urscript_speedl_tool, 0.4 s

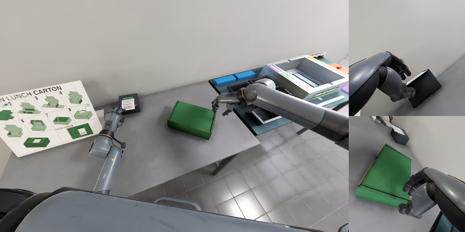R 241 510 429, 0 100 1, -80 0 60, 32, tips 17 23 123, 26 71 125, 6 71 124, -15 71 121. L -293 560 444, 8 57 82, -5 82 -57, 30, tips 16 -23 124, 26 -70 125, 6 -70 125, -15 -70 121. Base. Head 8 52. Camera 1445, 0 79 61, 100 0 0

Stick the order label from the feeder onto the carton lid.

speedl(in_tool([0.000, 0.000, 0.000, 0.00, 0.00, 0.00]), a=5) # right
rq_move(170) # right
set_thumb([0.000, 0.000, 0.000]) # right
set_index([0.000, 0.000, 0.000]) # right
set_middle([0.000, 0.000, 0.000]) # right
set_ring([0.000, 0.000, 0.000]) # right
speedl(in_tool([-0.002, -0.036, 0.069, 0.00, 0.00, 0.00]), a=5) # left
rq_move(213) # left
set_thumb([0.001, -0.024, 0.000]) # left
set_index([0.001, 0.015, 0.000]) # left
set_middle([0.000, 0.021, 0.000]) # left
set_ring([0.002, 0.018, 0.000]) # left
set_base([0.000, 0.000, 0.000])
set_head([0.00, 0.00])
